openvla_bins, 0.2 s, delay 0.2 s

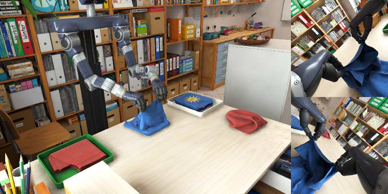R -13 69 1279, 44 86 25, 87 -34 -36, 0, tips 17 38 125, 22 50 126, 6 48 125, -13 48 121, -28 49 109. L 85 20 1387, 17 99 -2, -25 6 97, 0, tips 14 -33 124, 20 -48 125, 4 -47 125, -13 -47 122, -28 -49 109. Base. Camera 717, -5 -92 -38

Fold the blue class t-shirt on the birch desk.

119 136 141 127 129 123 0 128 128 128 128 128 128 128 128 128 128 128 128 128 128 128 119 136 141 124 129 127 0 128 128 128 128 128 128 128 128 128 128 128 128 128 128 128 128 128 128
